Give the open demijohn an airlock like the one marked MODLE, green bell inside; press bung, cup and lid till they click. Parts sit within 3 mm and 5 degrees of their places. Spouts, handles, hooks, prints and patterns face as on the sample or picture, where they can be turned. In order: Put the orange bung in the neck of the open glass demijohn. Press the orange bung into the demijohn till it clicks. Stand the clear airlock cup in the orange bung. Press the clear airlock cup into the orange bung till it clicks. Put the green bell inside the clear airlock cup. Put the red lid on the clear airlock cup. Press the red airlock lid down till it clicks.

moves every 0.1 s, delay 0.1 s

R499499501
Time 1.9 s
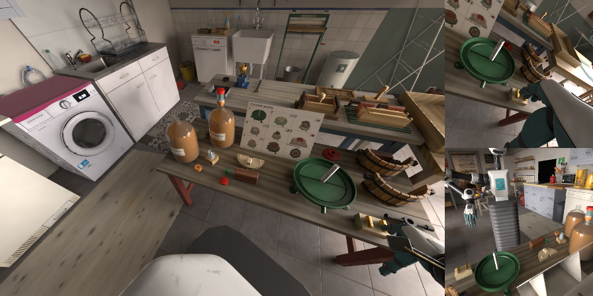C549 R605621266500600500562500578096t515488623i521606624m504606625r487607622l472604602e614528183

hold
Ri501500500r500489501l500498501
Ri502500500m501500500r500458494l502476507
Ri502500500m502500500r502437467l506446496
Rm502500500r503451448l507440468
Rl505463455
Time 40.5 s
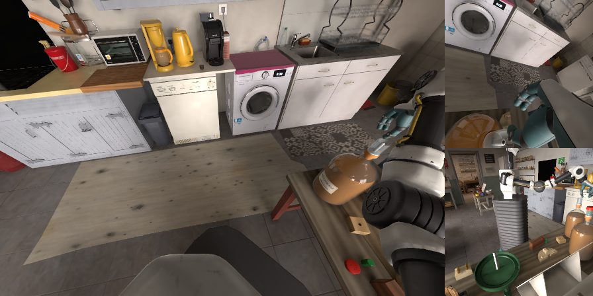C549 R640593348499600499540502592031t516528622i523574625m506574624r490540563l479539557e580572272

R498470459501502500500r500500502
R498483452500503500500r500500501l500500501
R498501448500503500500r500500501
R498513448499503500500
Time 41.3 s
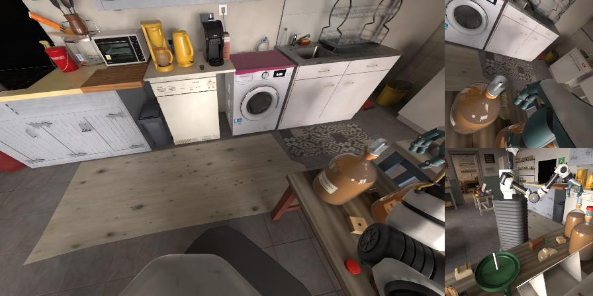C549 R640592312500600501547499588049t515515624i524579626m506578625r490540566l479539560e584600253

R496544463500504500500
R497544465500504500500
R497545467500504501500
R497547468499504501500
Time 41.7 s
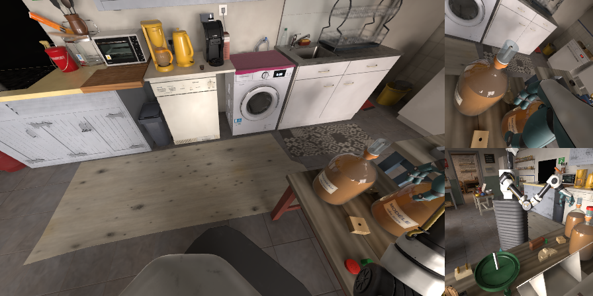C549 R639610297500600501552499585049t515515624i524579626m506578625r490540566l479539560e582616235

R496548469499504500500
R496547471500504500500
R496547472500503500500
R496548472500503500500
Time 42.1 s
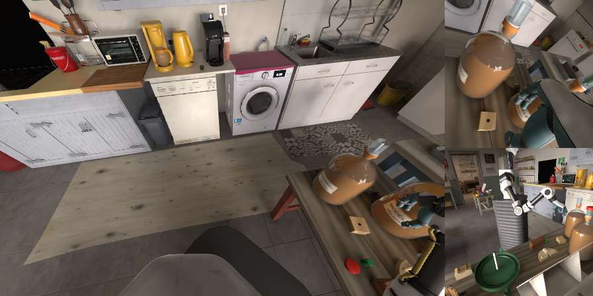C549 R638630285500600500557500582049t515515624i524579626m506578625r490540566l479539560e577625215

R496548472500503500500
R496549472500503500500
R497548473500503500500
R497548474500503500500
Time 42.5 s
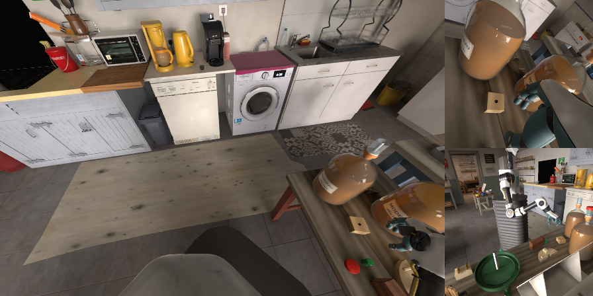C549 R637650274499600500560500580049t515515624i524579626m506578625r490540566l479539560e571628198

R496545475
R496540478500501499500
R497529484
R498518490
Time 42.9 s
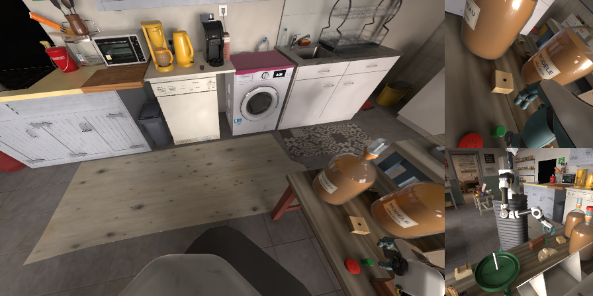C549 R636668265500600500562500578049t515515624i524579626m506578625r490540566l479539560e566629188

R499507495
hold
hold
hold
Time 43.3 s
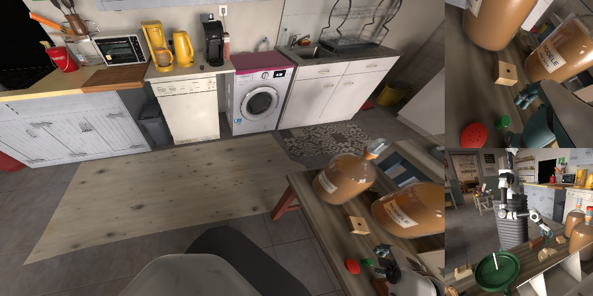C549 R636671263500600500562500578049t515515624i524579626m506578625r490540566l479539560e565628186

hold
hold
R500499502
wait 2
R499498500
